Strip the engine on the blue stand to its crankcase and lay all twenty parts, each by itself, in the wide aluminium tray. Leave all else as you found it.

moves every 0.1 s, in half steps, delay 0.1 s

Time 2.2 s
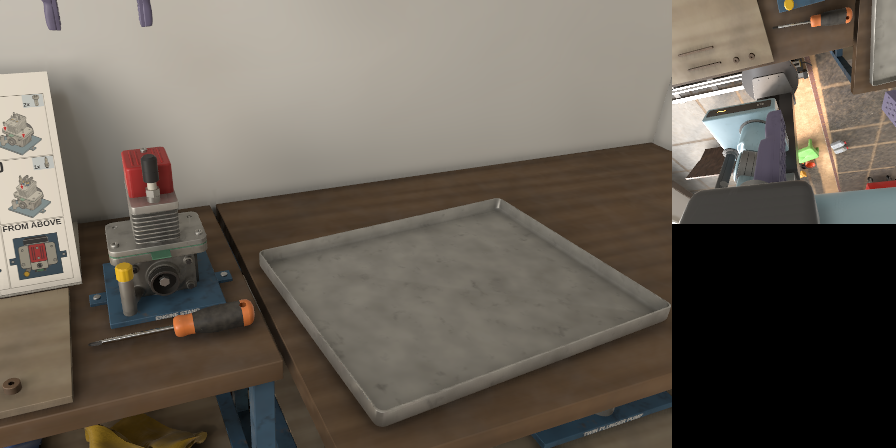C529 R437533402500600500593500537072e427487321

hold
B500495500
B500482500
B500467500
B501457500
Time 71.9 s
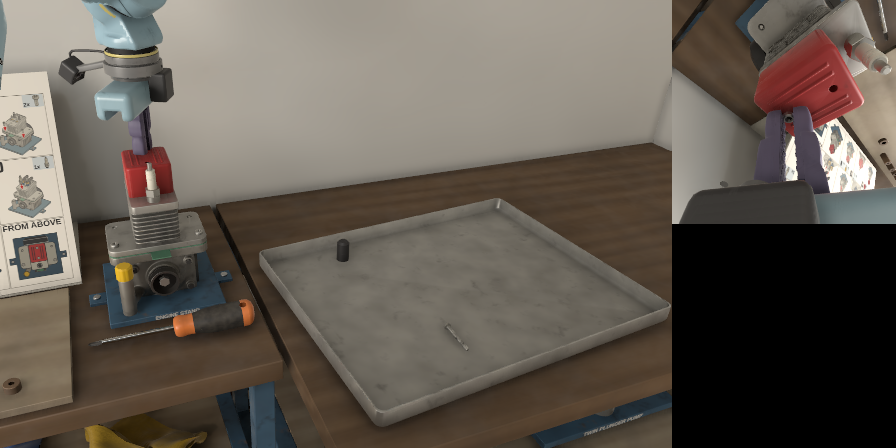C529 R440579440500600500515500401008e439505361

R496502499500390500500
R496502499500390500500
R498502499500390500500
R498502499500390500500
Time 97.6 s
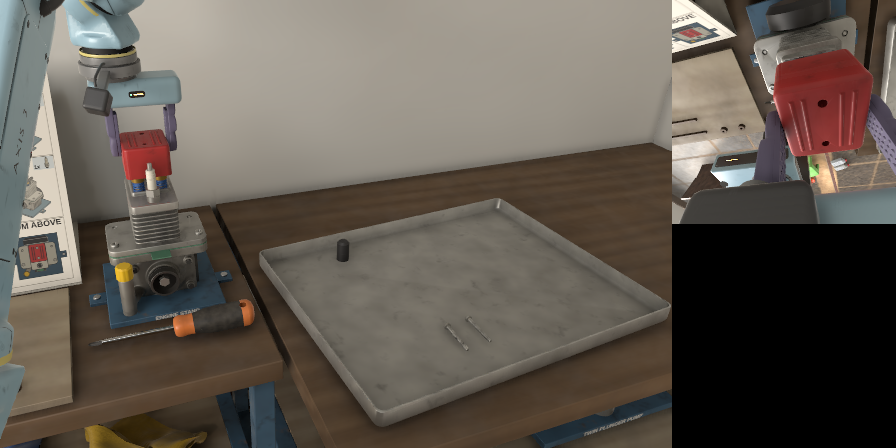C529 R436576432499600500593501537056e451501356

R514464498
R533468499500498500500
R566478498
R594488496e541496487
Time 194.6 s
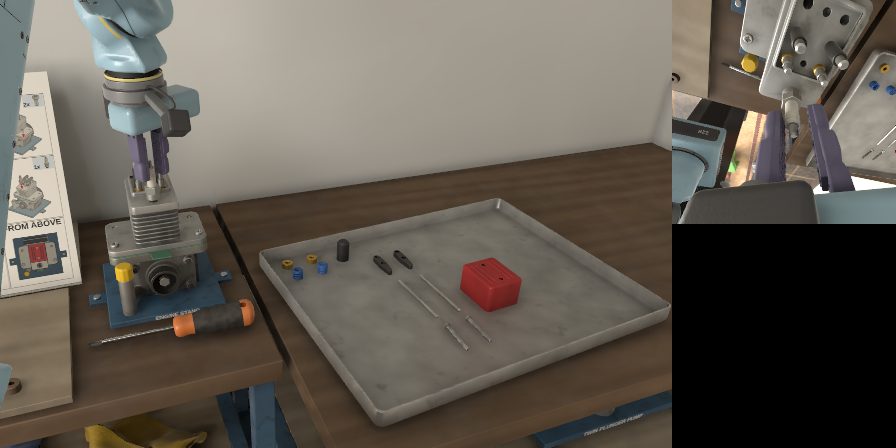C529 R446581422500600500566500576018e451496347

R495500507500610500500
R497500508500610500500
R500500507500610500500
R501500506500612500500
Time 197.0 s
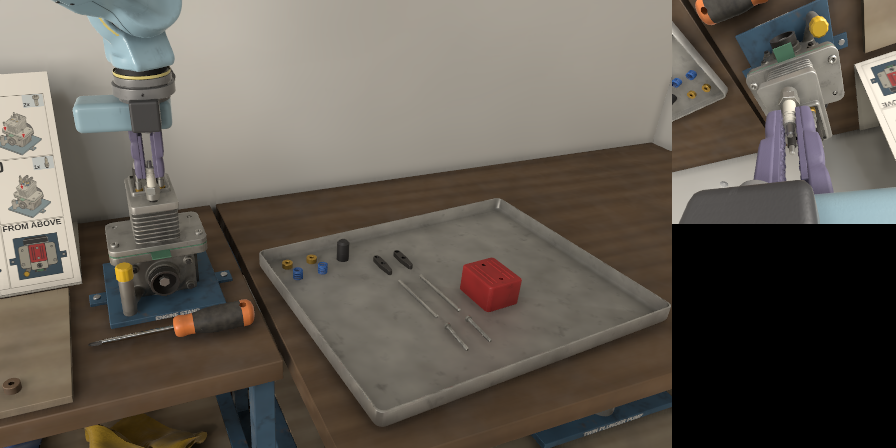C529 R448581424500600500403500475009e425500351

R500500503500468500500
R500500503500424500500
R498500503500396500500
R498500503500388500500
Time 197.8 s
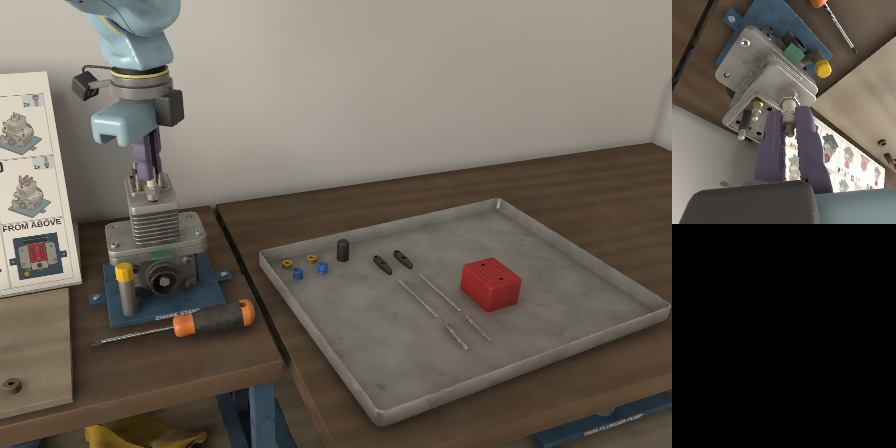C529 R447581425500600500487500401009e433498350

R498502499500390500500
R498502499500390500500
R498502499501390498500
R500502497501388498500
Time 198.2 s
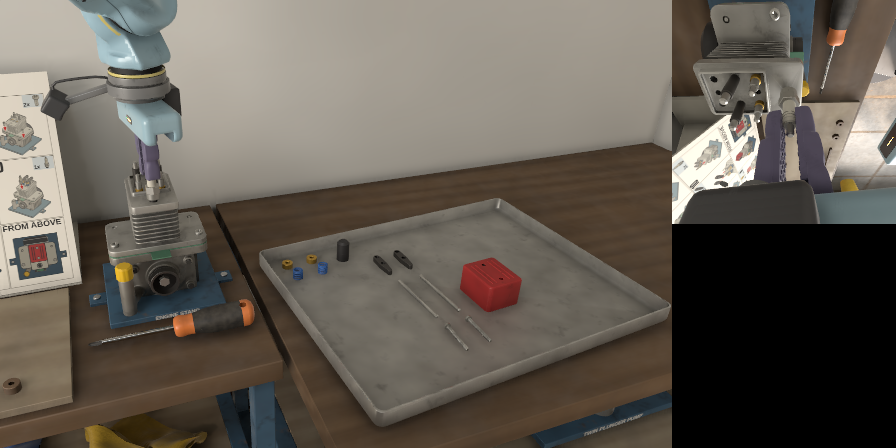C529 R446581424500600500564500423009e439498349

R500502497501390498500
R500502497501390498500
R502502497501390498500
R502502497500392500500
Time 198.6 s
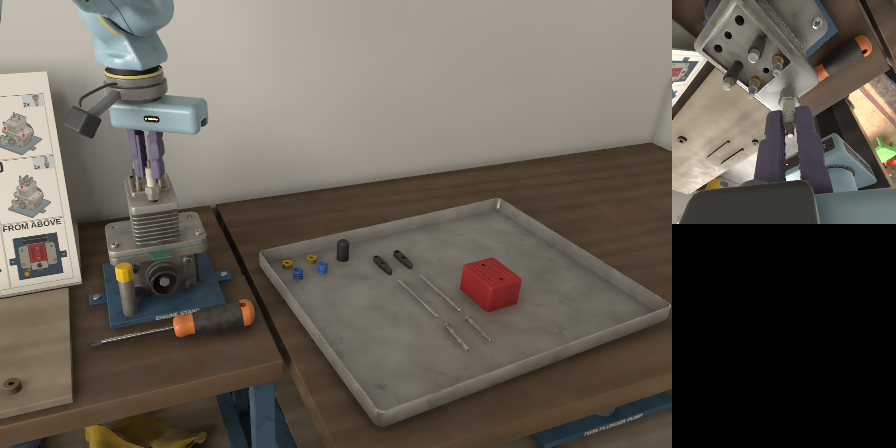C529 R445581423500600500600500496009e444497349

R502502497500390500500
R504502498501390498500
R504502498502388501500
R504504498502390501500
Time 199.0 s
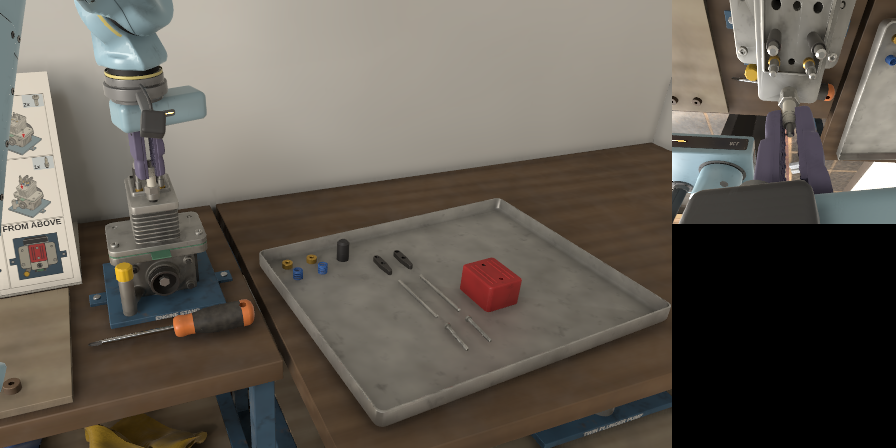C529 R446581423500600500571500571009e449497348

R506504499501390498500
R504504501500390500500e532504500
R504504501500390500500
R504504501500390500500
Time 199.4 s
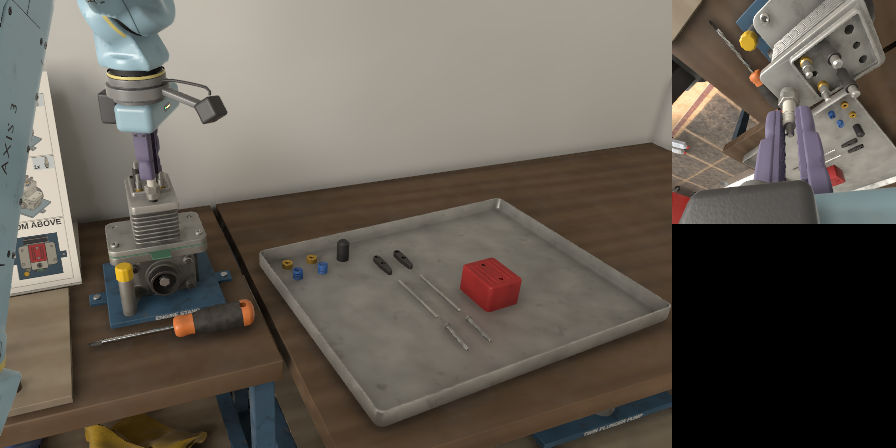C529 R447580422500600500486500599009e456497348

R504504501500390500500
R503504502500392500500
R503502502500424500500
R502498501498466499500
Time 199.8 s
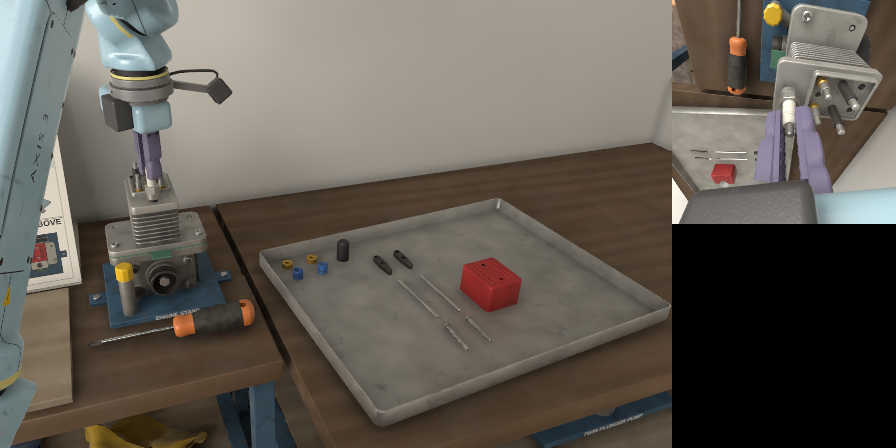C529 R447580423500600501426499568009e460498348

R500496500
R500496500500500500500
hold
R500500500
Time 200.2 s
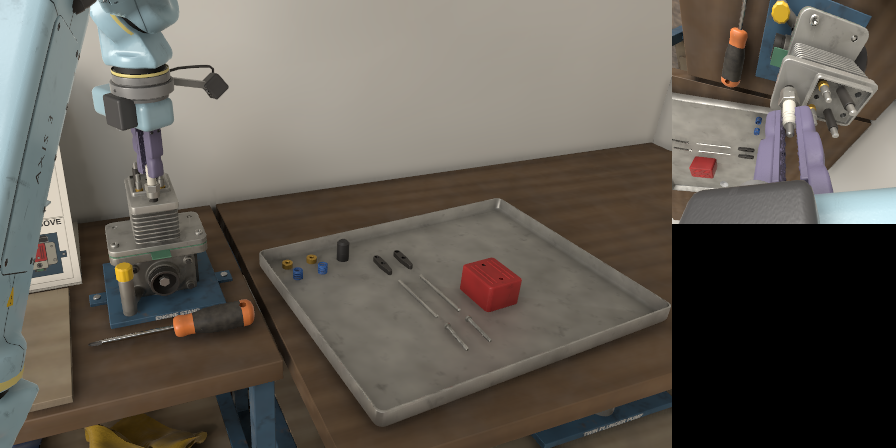C529 R448580423500600500422500562009e461498348

hold
R500492500
R500482500
R501462498499504502500
R504442501499508502500
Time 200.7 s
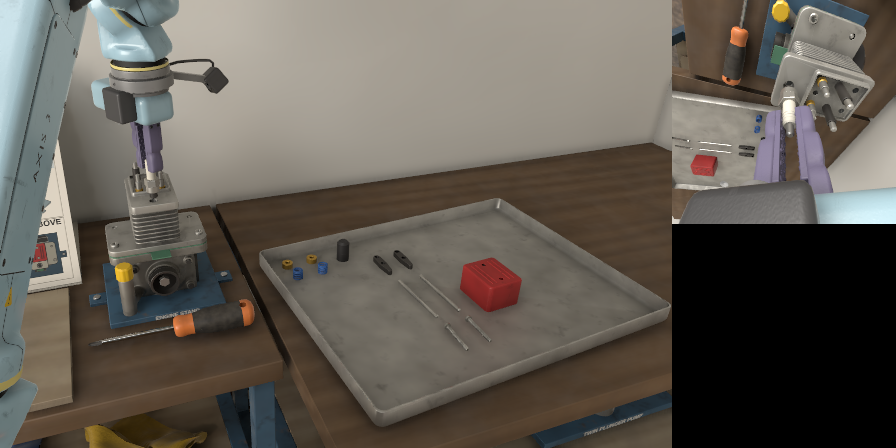C529 R448577423500600500422500562009e461498347

R522424501496516502500
R544418500494524505500
R572428499493532507500
R594446498493538507508
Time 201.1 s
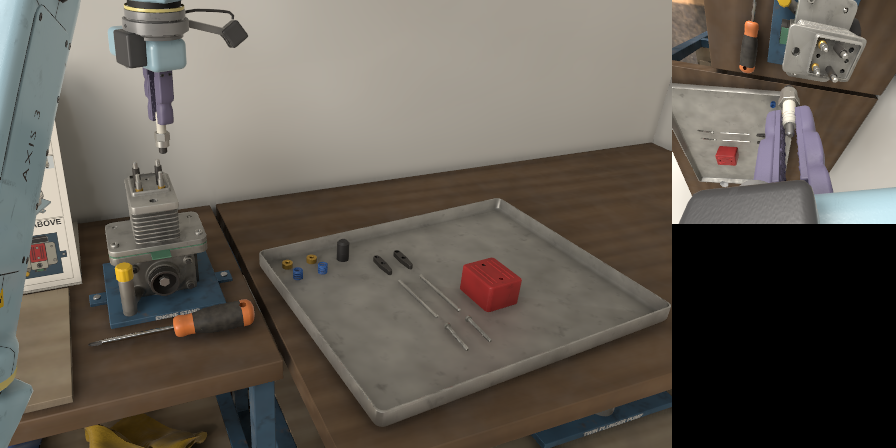C529 R454561423497600497432500573009e461496344

R608468500493542510500
R616484499495544511500
R619498499495546511500
R616510499494548513500
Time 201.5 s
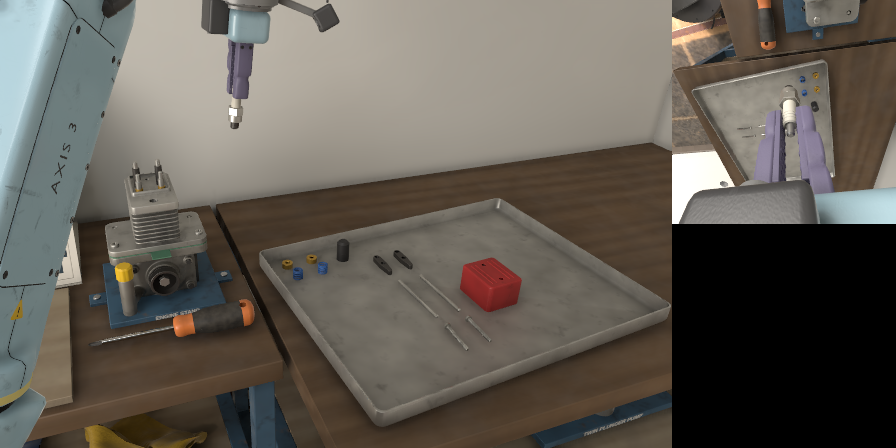C529 R478555423488599495458499591010e468498345

R616520499495552514507
R614528498498552513500
R611534496500552514500
R611540496501554516500
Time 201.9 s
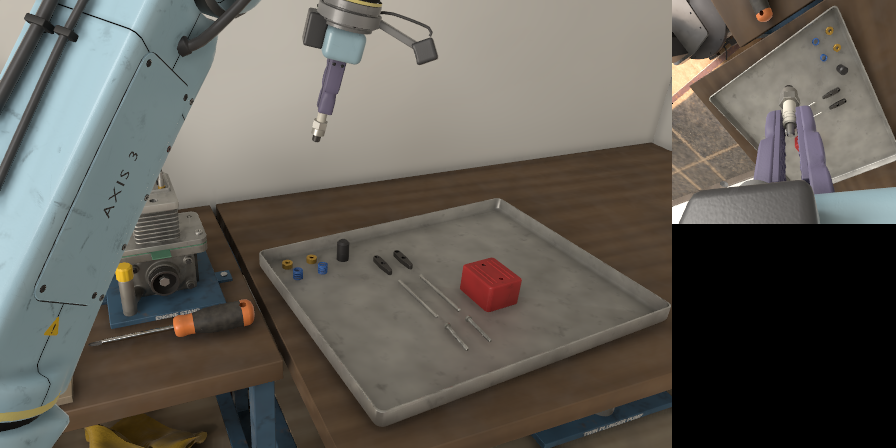C529 R506560422475597500500500600010e484506348

R609546494502552514500
R605552494504552512500
R601558493505552513500
R599564492505552513500
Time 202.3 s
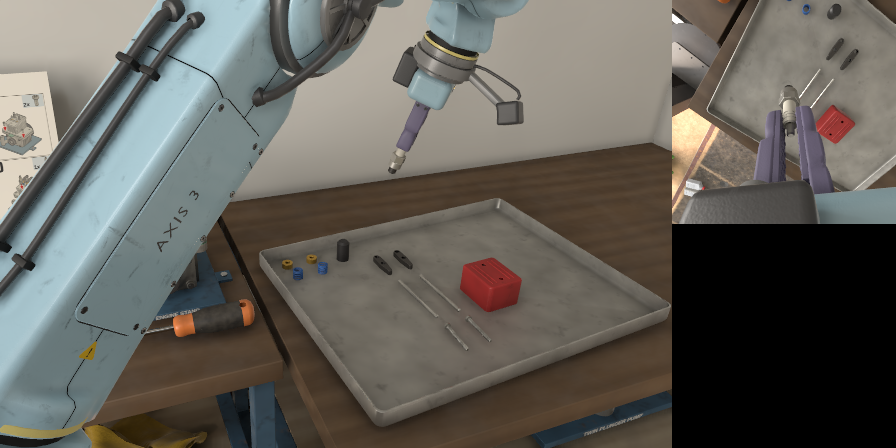C529 R526570421468594512534500594010e494513349

R596570490506550512500
R590576488507548510500
R585582484509546509500
R577590481510544507500
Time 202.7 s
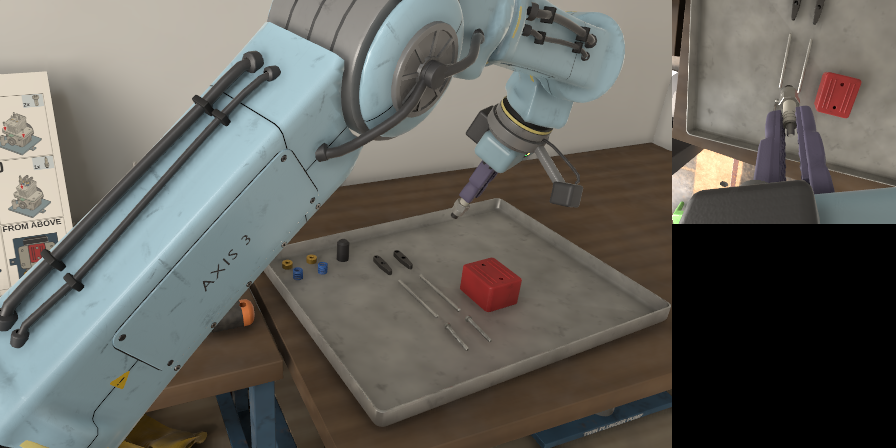C529 R546585419467590529566501575010e506522347

R565594478510540507500
R557600475508538506500
R543596474508530503500
R527588475506522502500
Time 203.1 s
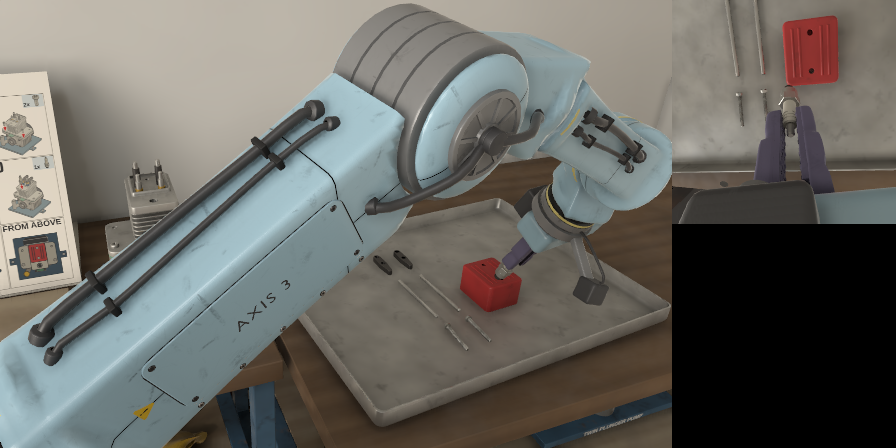C529 R560606414473586543585501552010e516529343

R519566477497514498500
R512542479484506491500
R508528481472500485500
R509528480461498479500
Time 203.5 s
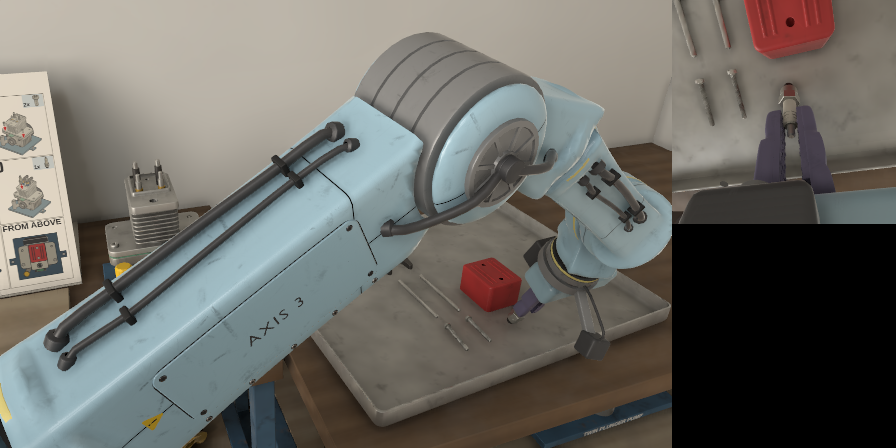C529 R564618409480589541590500545010e519533342

R506530485458498480505
R503526490463500483500
R502520494474500489500
hold
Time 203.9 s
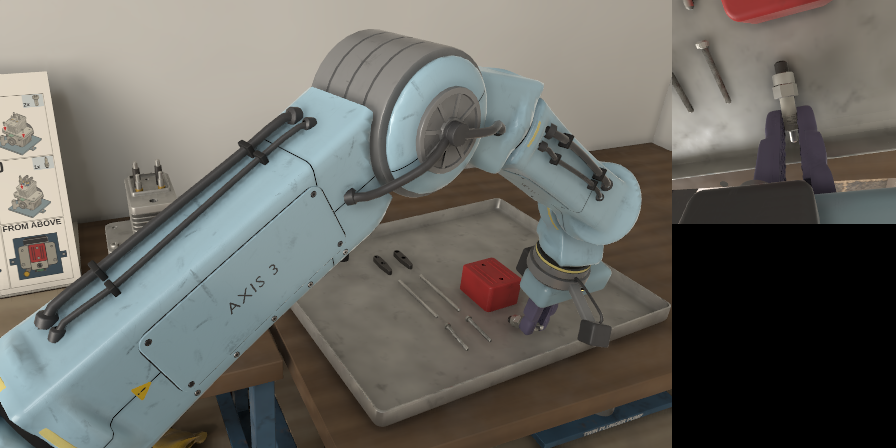C529 R566623406492598516590500545010e513534353

hold
R497508500498498499507
R497508500
R496506502497500500500
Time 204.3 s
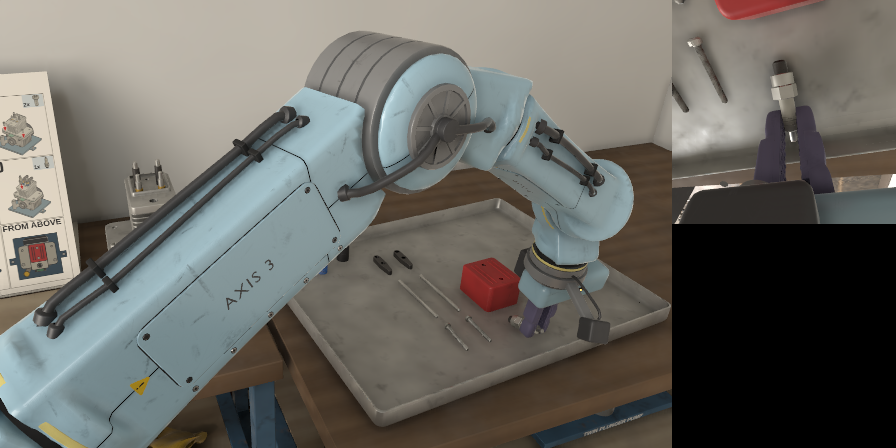C529 R566623405494599513589499545010e511535355

R496506502
hold
R500500500500500500500
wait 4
R500500500500500500510
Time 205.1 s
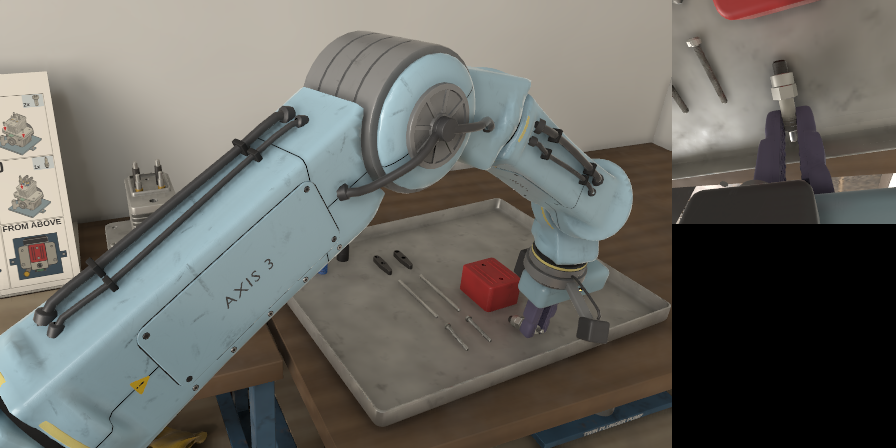C529 R566623405494599513590500544010e511535355

R500500500500500500507
hold
hold
hold
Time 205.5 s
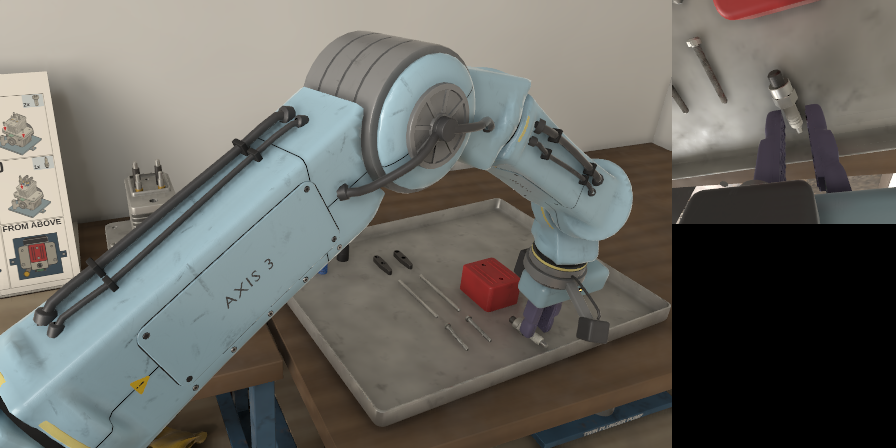C529 R566623405494599513590500544017e511535355

hold
hold
R497490500500498500500
R493476500499500502500
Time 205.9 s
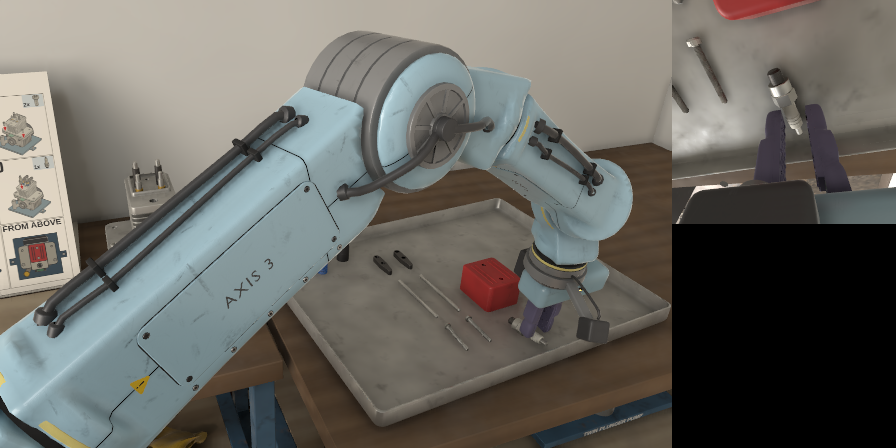C529 R566623405494599513590500545017e511535355

R484452501499512502500
R473434503497526500500
R448422505496544499500
R421424508496560499500
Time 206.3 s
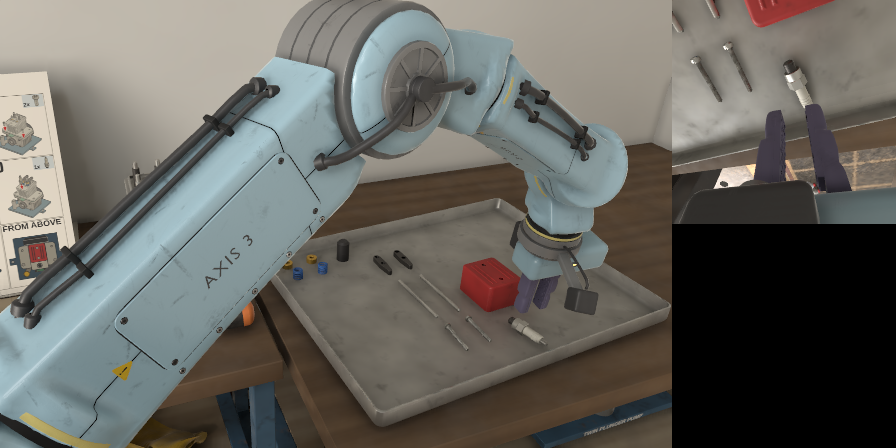C529 R561612406495599512595501532017e507529354

R403434509496568502500
R395442509495574504500
R393452510494580505500
R390456510494584505500
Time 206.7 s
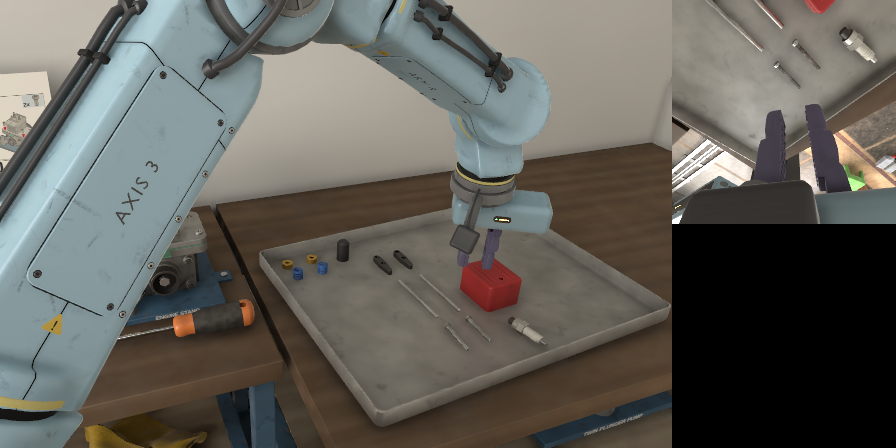C529 R541598407500600510598502481017e487513355

R390462510495588507500
R390466510495588507500
R391470511497588508500
R393474512497586508500
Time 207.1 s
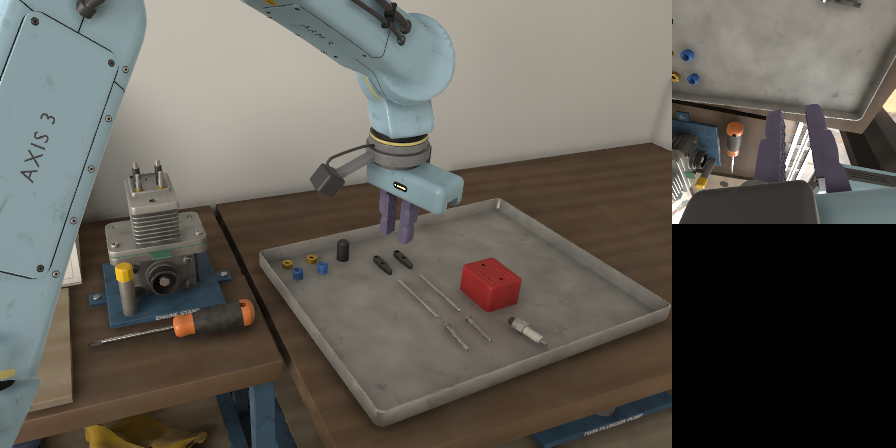C529 R517590409501600506566504425017e465504355

R391476511499588509500
R393478512500588507500
R391480511501588508500e413488487
R393482512503586507500
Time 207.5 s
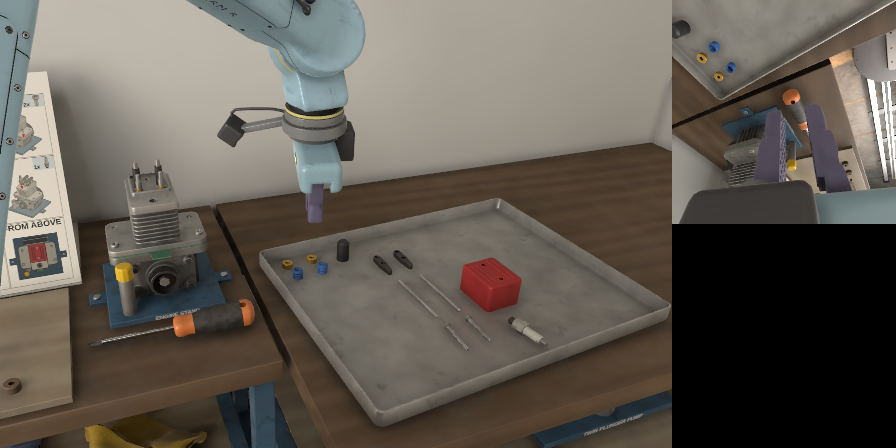C529 R491584412500600506498506400017e442499352

R395484513503584507500
R393486512504584505500
R390492513504582505500
R389496514505580503500
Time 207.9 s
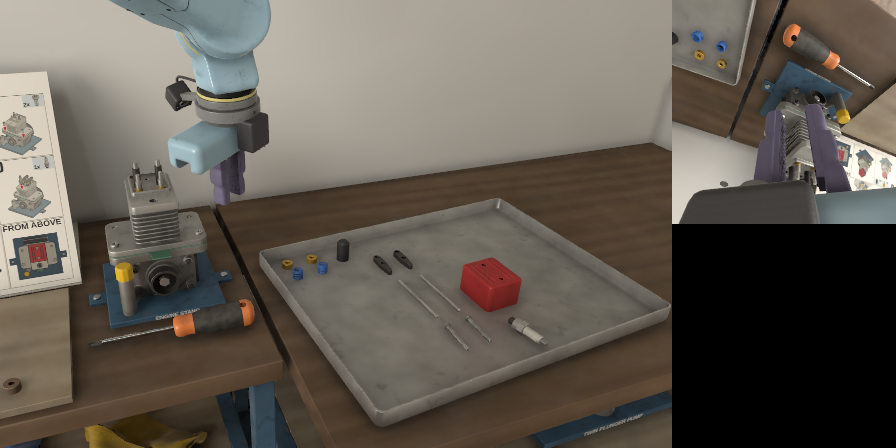C529 R471581414501600509446508416017e429498349

R386502515505578503500
R384508515506574502500
R392518517506568502500
R401532518504560501500
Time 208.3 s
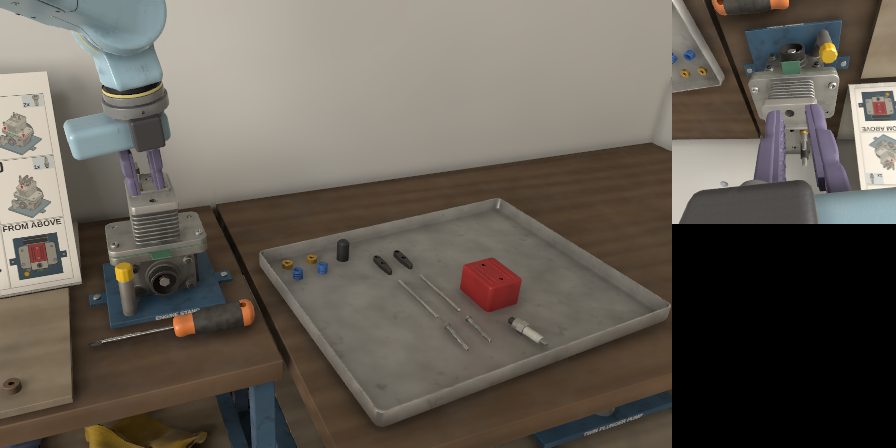C529 R446582417505599511409509460017e408502345

R434546517503544500500
R465556512503530500500
R490558507502516501500
R500558507502506501500
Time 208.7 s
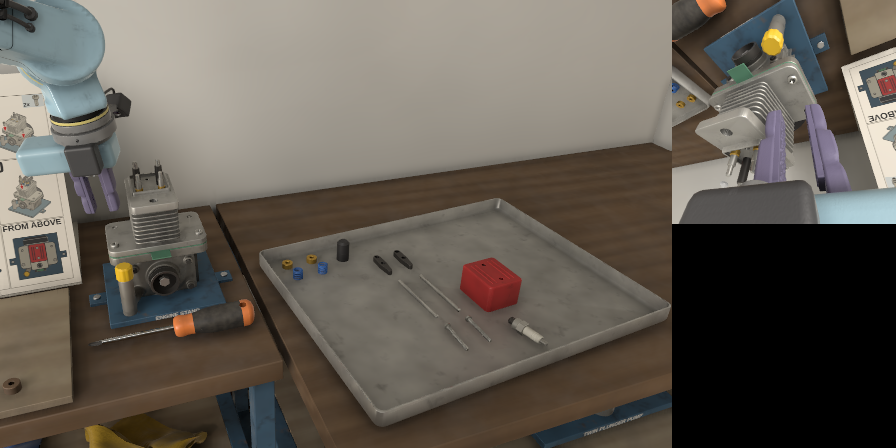C529 R434593420509599511401510489017e392512347

R505550506
R505540503
R503524502
hold
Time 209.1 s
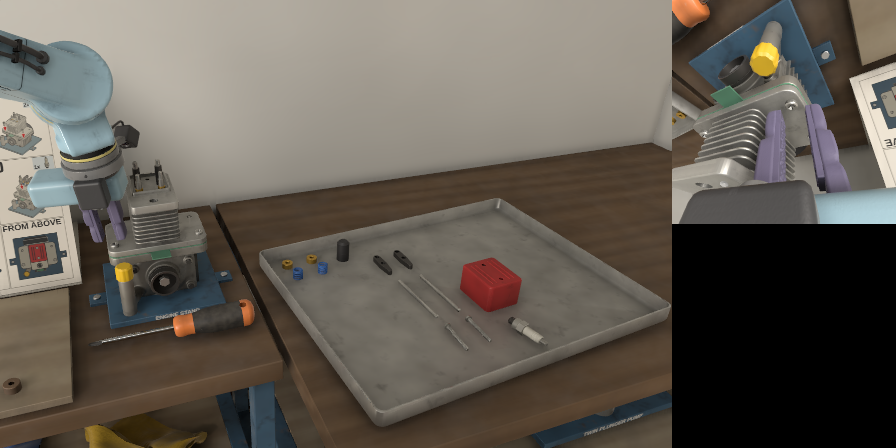C529 R434603421509599512401510490017e390518352

hold
hold
R502502501
R502504501
R502504501
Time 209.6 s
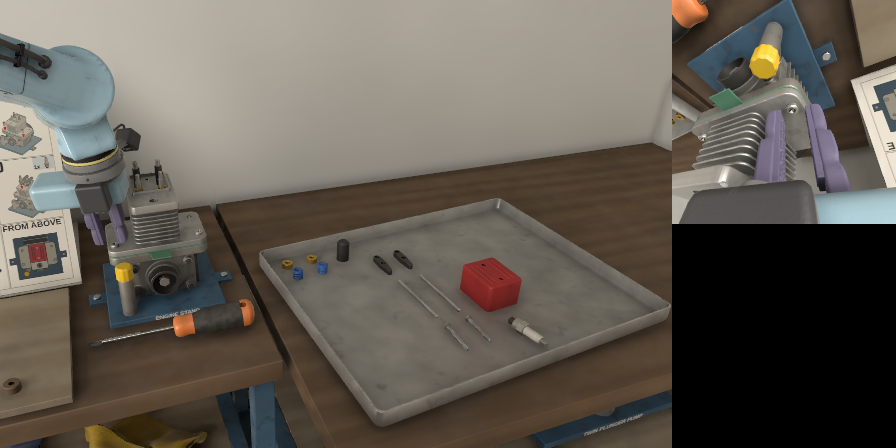C529 R435603421509599512401510490017e390518352

R502504501
R502504501
R500504500
R500504500
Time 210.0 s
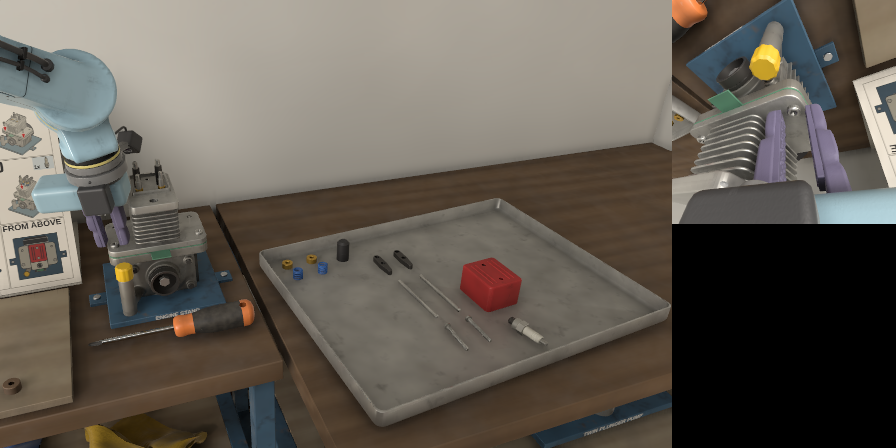C529 R435604422509599512401510490017e390519353

hold
R500504500
R500504500
hold
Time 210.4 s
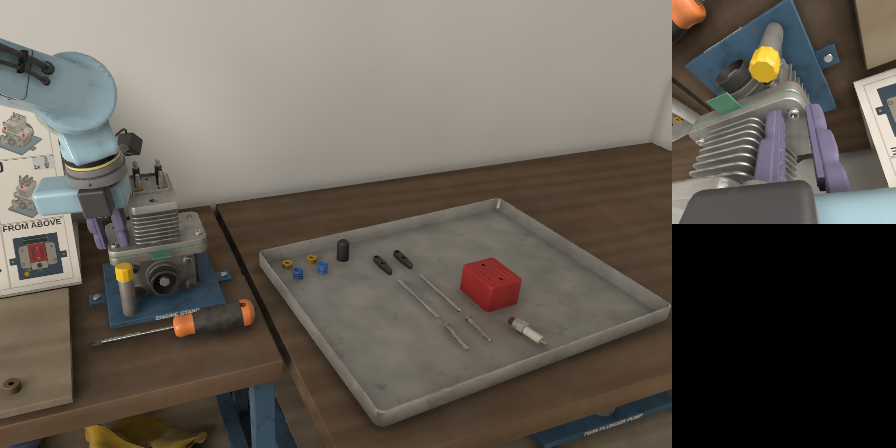C529 R435605422509599512401510490017e390519353

R500500500
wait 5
R497500500
R494500501500500500483
R496500499
hold
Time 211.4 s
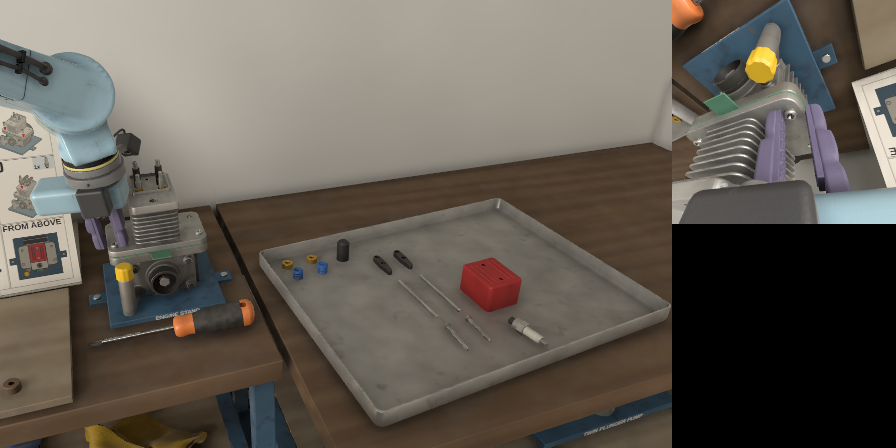C529 R434605422509599512401510490014e390519353

hold
hold
hold
R500500500498492499500
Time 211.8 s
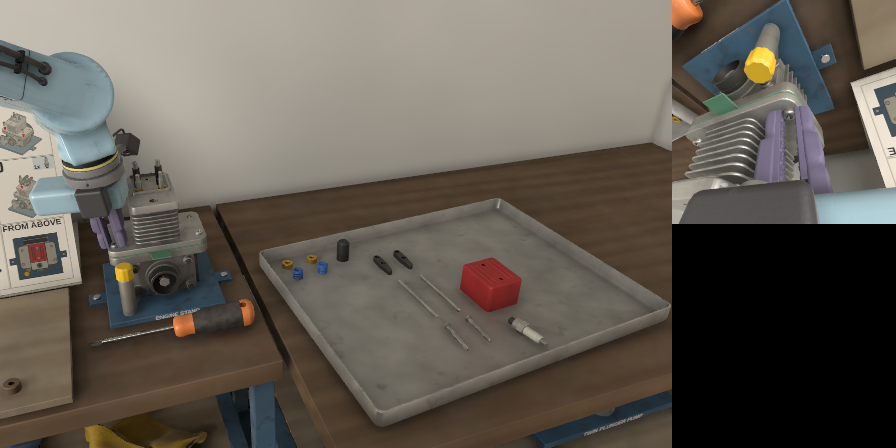C529 R434605422509599512401510490009e390519353

R499500502495452494500
R500500503492410487500
R500500503490390486500
R500502503489386485500
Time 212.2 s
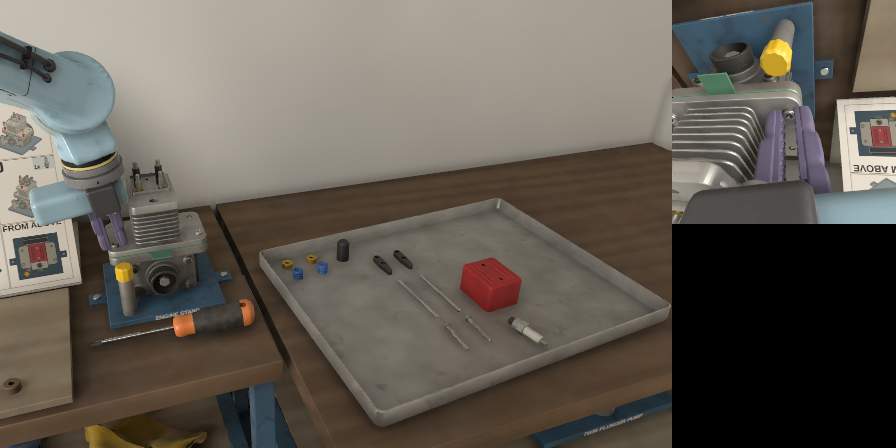C529 R434605422508599512422514439009e397513353

R499502502489384485500
R499502502489386485500
R499502502489384485500
R500502500489386485500
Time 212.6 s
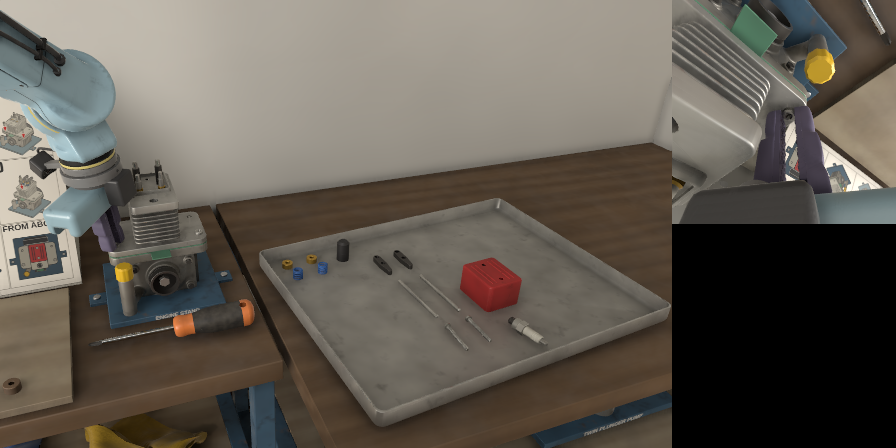C529 R433605422508599511487512402009e405508353

R500502500490386486500
R500504500492384484500
R500504500490386483500
R501504498489388485500
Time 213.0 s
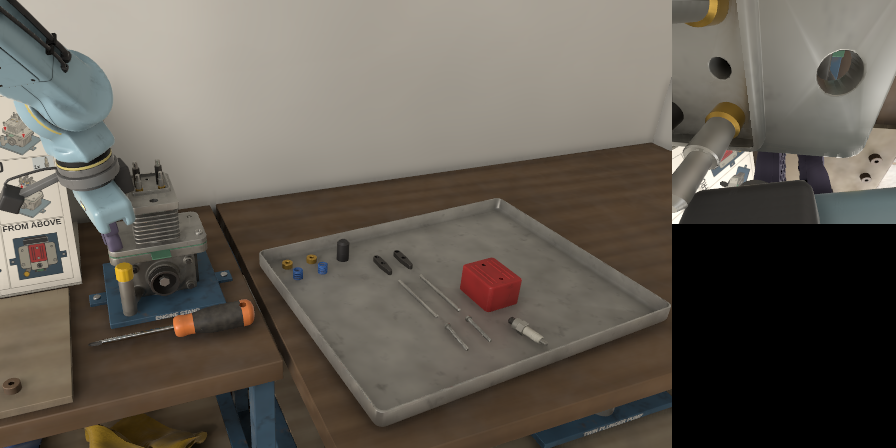C529 R432605422508599512567503426009e416504352

R503504500490386486500
R503502500490392486500
R502502501495432489500
R503502502498476496500
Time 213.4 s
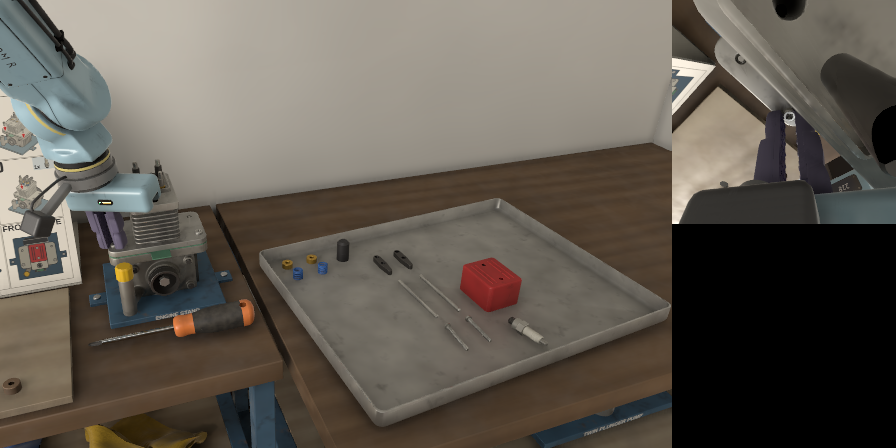C529 R432605421508599511600492495009e424502353

hold
R502502504
R500500500500500500500
hold
hold
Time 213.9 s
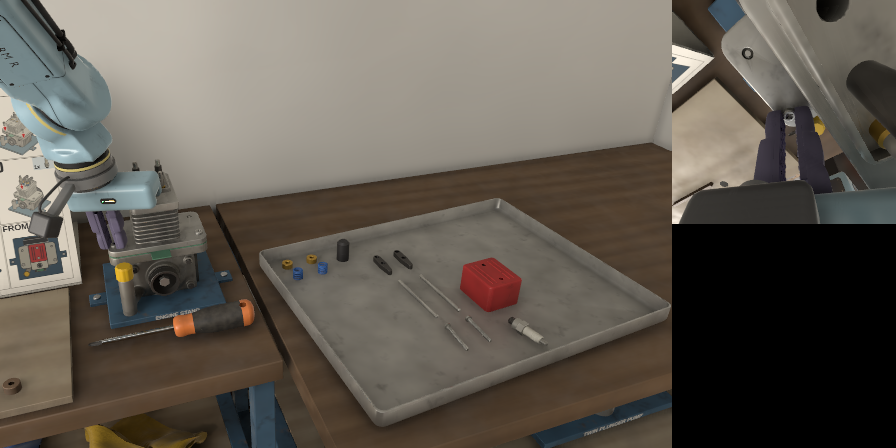C529 R432605421508599511600492500009e426501353

hold
R502500501500502500510
R500500500500500500508
hold
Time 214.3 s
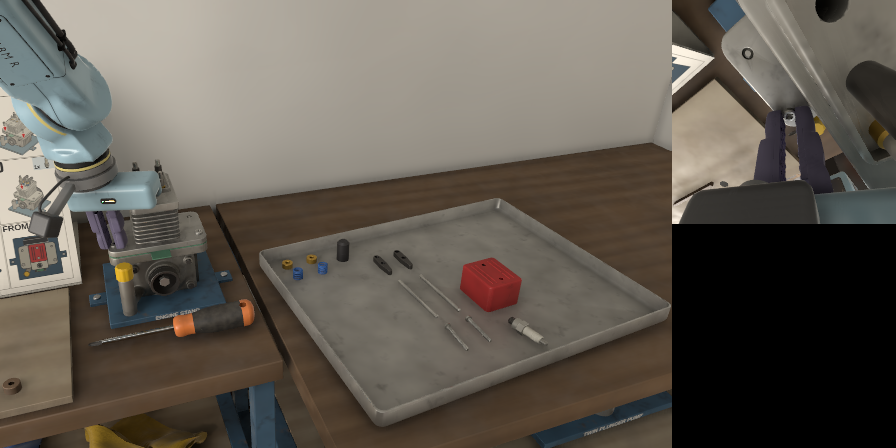C529 R431605421508599511600492500013e426501353

hold
R502500501500504500500
R500502503503536502500
R500502507508574506500
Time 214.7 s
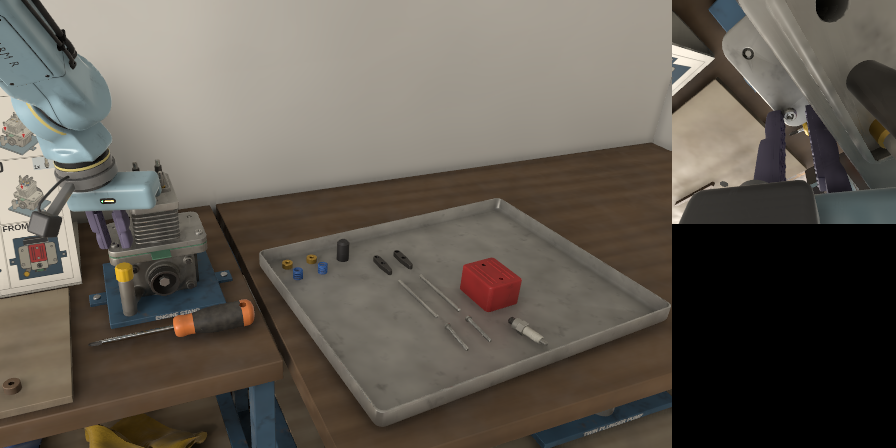C529 R431605421508599511600492496017e426501353

R500502510510598510500
R501502508511608513500
R504500505510614514500
R504500505510614514500
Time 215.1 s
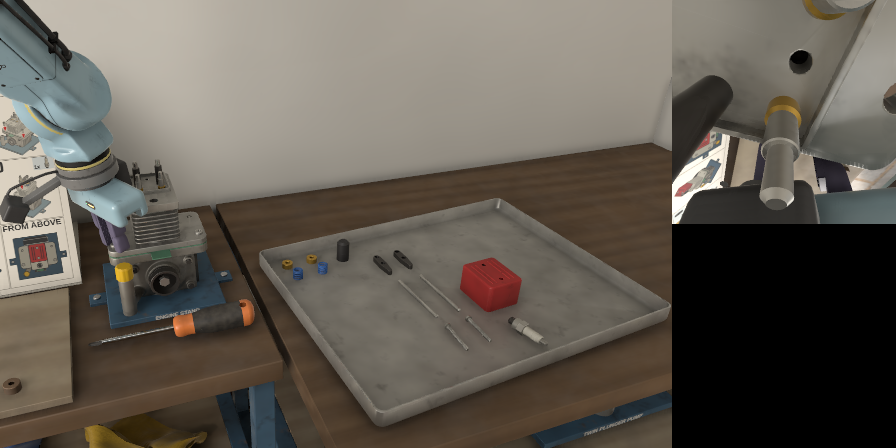C529 R432605423509599512571502430017e418503353

R505500503510614514500
R504502501510614514500
R507502500512614514500
R506502499512616514500
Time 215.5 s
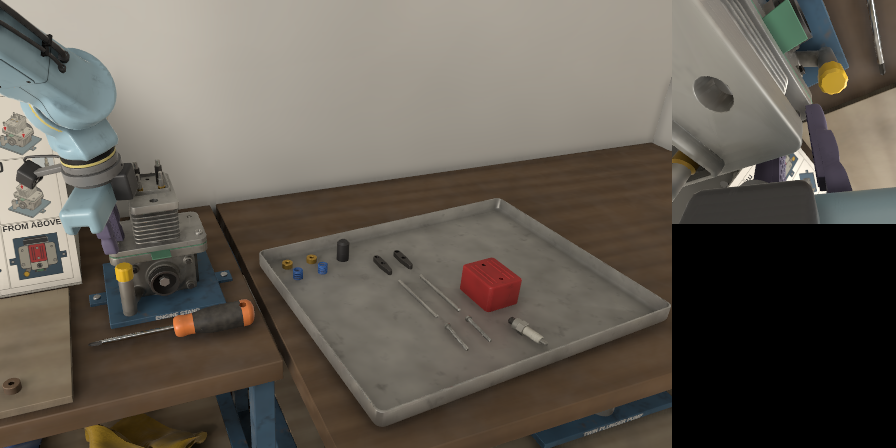C529 R433605423509599511492512401017e409507353

R504502498510612514500
R505502496511614515500
R503502495511614515500
R502502494510614514500
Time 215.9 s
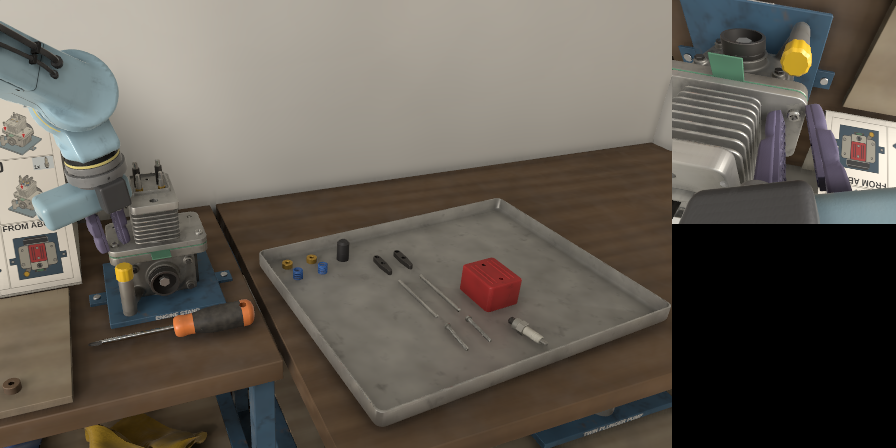C529 R435605422509599511414513451017e396514353

R500502497507590510500
R497502498505540503500
R498500499502510501483
hold
